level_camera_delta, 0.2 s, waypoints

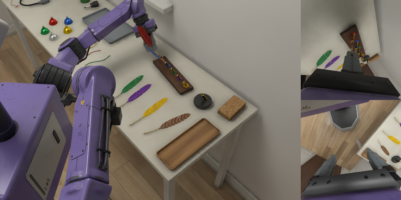R -141 661 441, 0 100 0, 10 0 99, 94. L -20 854 1053, 37 84 -39, 90 -42 -7, 4. Camera 965, -3 76 65, 100 4 0

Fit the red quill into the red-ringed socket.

R500500500 L502503501500500500496
